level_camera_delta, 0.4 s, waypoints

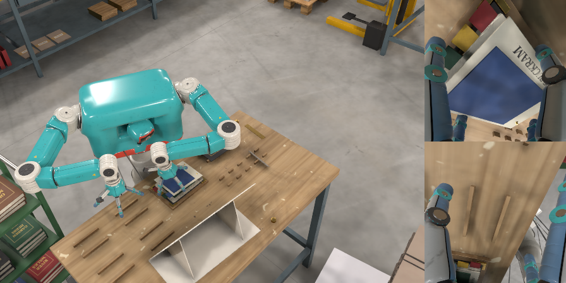R -439 1401 1071, 0 100 -2, -27 2 96, 126, tips 0 -73 123, 95 0 110, 0 72 124, -96 0 109. L -232 1434 1199, 13 98 14, -72 0 69, 124, tips 0 68 124, 80 0 120, 0 -69 124, -84 0 118. Base. Camera 1494, -3 71 71, 100 4 0

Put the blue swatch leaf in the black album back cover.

R500500500t500500500i501500499m500499500r501500501 L500509500494500505485t500471503i498500501m500543502r499500500 B500500500
